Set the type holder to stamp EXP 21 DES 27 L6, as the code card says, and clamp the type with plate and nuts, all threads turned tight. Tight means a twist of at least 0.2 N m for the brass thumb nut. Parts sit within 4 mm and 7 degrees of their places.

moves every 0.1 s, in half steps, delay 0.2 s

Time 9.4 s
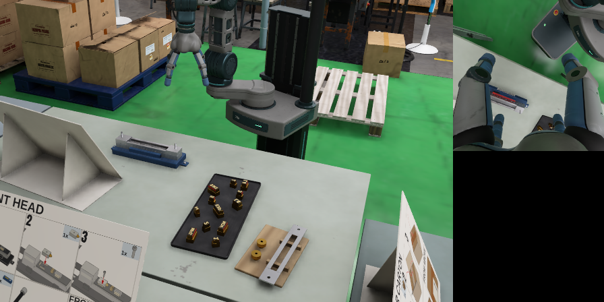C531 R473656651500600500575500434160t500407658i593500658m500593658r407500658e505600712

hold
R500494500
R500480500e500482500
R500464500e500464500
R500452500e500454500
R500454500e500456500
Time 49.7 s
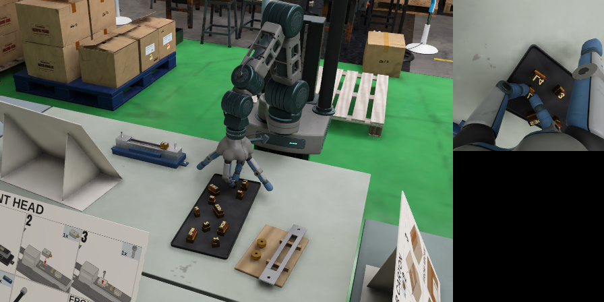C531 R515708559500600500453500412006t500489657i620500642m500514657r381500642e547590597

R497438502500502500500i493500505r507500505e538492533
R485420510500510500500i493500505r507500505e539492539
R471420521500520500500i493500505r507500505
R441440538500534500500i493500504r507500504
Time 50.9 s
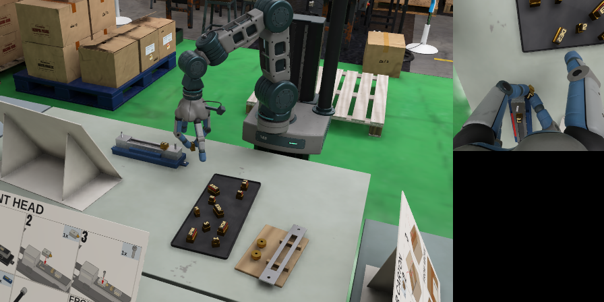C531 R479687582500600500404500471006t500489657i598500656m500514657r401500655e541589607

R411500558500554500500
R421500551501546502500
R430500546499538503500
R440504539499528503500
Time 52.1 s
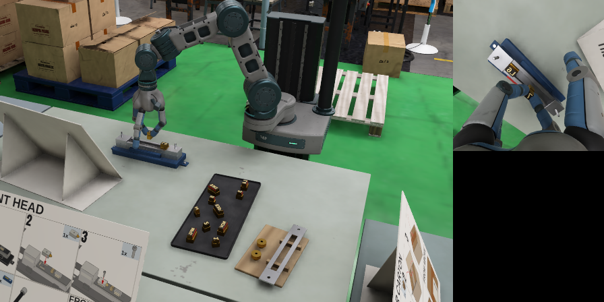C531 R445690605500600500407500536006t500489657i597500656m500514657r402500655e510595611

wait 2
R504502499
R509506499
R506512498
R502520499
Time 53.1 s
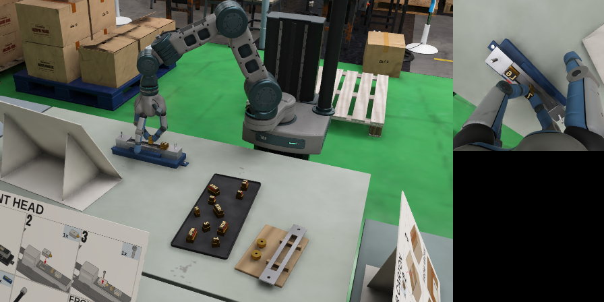C531 R446695604500600500407500536006t500489657i597500656m500514657r402500655e510595611

R500508500
Rm500480488r501500500
hold
hold
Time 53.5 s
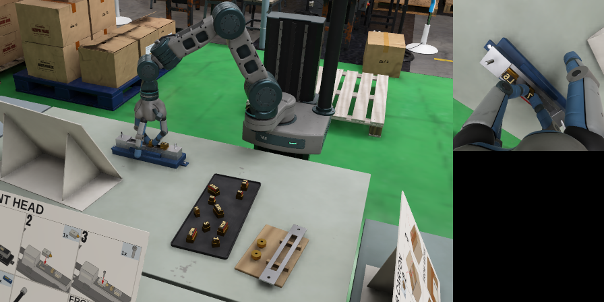C531 R446699604500600500407500536006t500489657i597500656m500514657r402500656e508596611

Rt500506497m500490495
Rt500501500m500501500r499500500
Rt500498500m500502500
Rt500496500m500504500
Rt500493499i508500496m500504499r493500496
Rt500493500i515500492m500504500r485500491
Rt500496500i515500491m500501500r483500489
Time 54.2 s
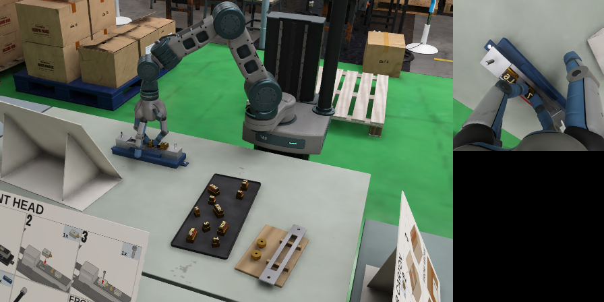C531 R446698604500600500407500536012t500486657i597500656m500517657r402500655e508596611

Ri514500490r483500488
R502486499i512500491r488500491
R504462495i511500491r492500494
R509450480500488500500r495500496
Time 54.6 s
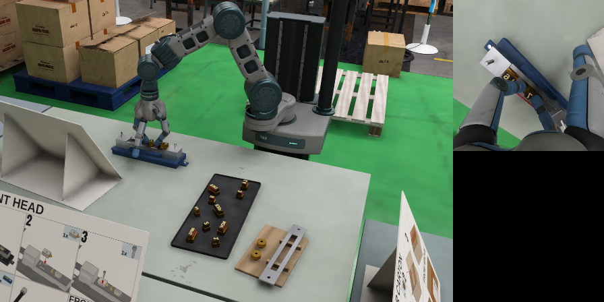C531 R446698604500600500407500536020t500480657i612500647m500520657r385500645e508596611

R519454459500472500500
R531470437499456498500i502500498
R542484418499440498500
R548494405500426500500
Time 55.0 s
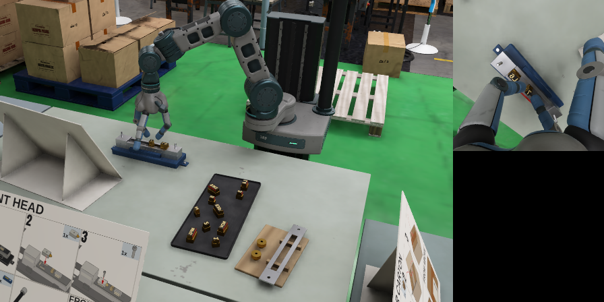C531 R448689600499600500404499527020t500480657i623500639m500519657r376500638e513594610

R549498399500414500500
R551500398500408500500
R550500401500404500500
R548500402500404500500
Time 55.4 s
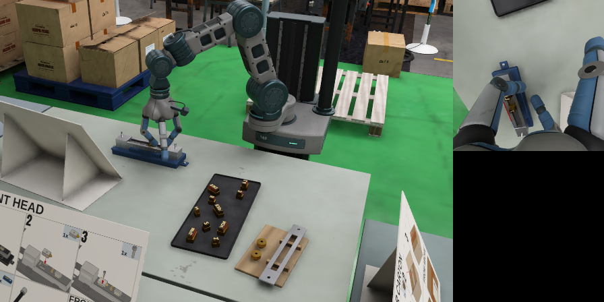C531 R458687580500600500404500473020t500480657i624500638m500519657r376500638e520593604

R548500402500404500500
R548500402500402500500
R548500402500402500500e509512456
R548500402499406498500
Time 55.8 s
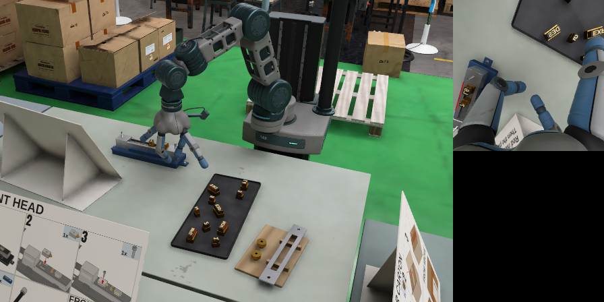C531 R469687558500600500447500415020t500480657i624500638m500519657r376500638e523594597

R550502401499412498500
R544508410498424501500
R540520422498436501500
R530532440500448500500
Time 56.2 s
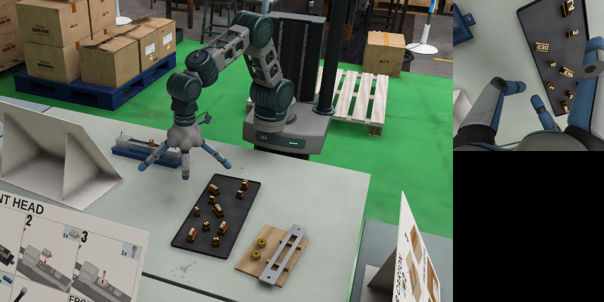C531 R479687537501600501516500401020t500480657i624500638m500519657r376500638e524597587

R518544462500460500500
R509548480497474499500
R503544493497486499500
R500530500
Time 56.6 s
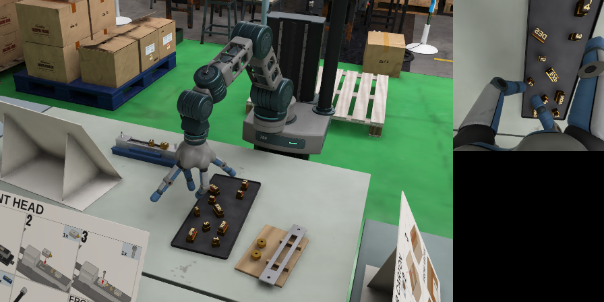C531 R486694523500600501554501416020t500480657i624500638m500519657r376500638e524602578

hold
R500500500498500501500
hold
hold
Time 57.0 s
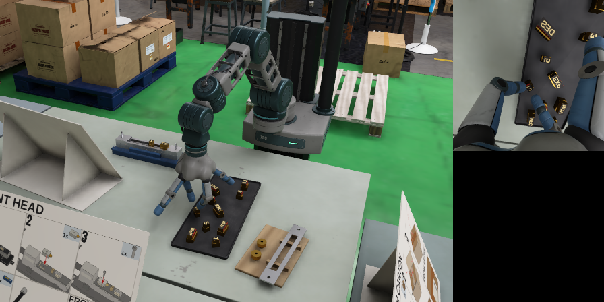C531 R486701522501600500559500420020t500480657i624500638m500519657r376500638e522604576

hold
hold
hold
Rt500495500m500505500
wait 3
